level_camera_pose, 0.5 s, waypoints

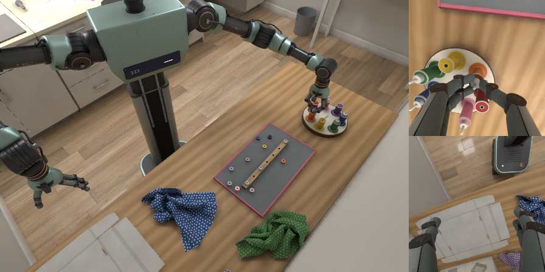R -493 785 365, 0 100 0, 89 0 46, 126, tips 0 -75 146, 12 74 147, -12 74 147. L 512 957 887, 7 100 -5, -78 8 62, 6, tips 0 12 145, 12 -12 146, -12 -11 146. Base. Camera 1056, -3 80 61, 100 3 0
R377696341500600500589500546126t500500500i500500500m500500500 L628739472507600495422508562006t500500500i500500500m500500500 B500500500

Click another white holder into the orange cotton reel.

L628742472507600495422508562006t500501500i500498500m500499500
